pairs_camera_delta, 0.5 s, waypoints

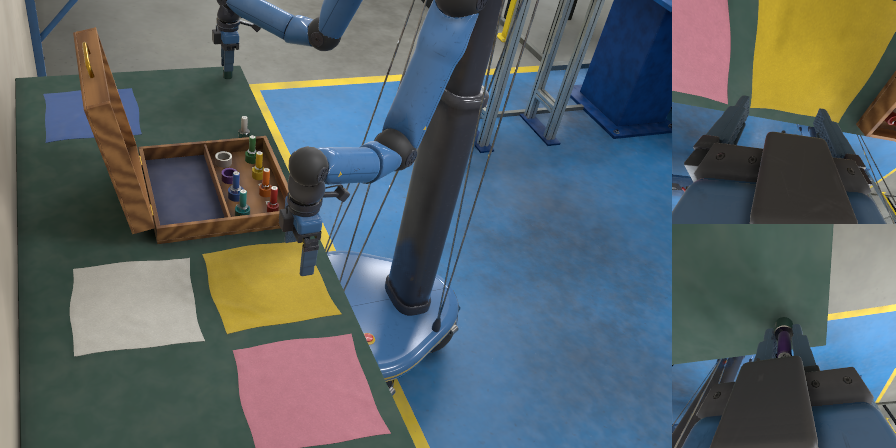R -340 -498 2283, -11 76 64, -34 -63 70, 25. L -77 61 1526, -11 76 64, -34 -63 69, 94. Base. Camera 1162, 11 -76 -64

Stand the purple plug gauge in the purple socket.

R: position x=+0 y=-1 z=-1 rotation rx=+0.0 ry=-0.1 rz=+0.1 grip=-25 | L: position x=+0 y=+0 z=+0 | base forward=+0 left=+0 turn_left=+0.0
